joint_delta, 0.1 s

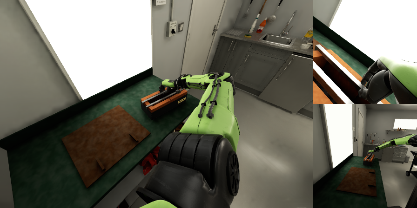R joints -34 81 54 30 87, 391 -698 129, 32 -2 -95, 94 -14 32, 6, tips 16 38 124, 21 61 126, 4 57 125, -13 53 121. Torso joints 778. Base. Head -60 45. Camera 91 -73 696, 35 -62 -70, -87 -49 0

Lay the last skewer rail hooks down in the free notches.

R499501500500500494t499520491i500490497m501494497r500498499 B500500500
